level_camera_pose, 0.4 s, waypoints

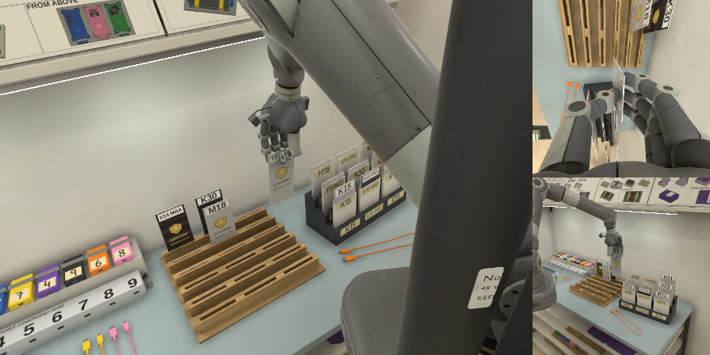R -7 422 787, -16 97 19, -52 -24 82, 0, tips 0 -11 175, 30 8 178, 0 8 178, -30 9 178. Camera 735, -6 53 85, 99 11 0
R498605447484597519448476582000t500500500i500500500m500500500r500500500

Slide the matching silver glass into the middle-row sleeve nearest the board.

R522590454485598512445481581000t500520490i500489495m500488495r500489496
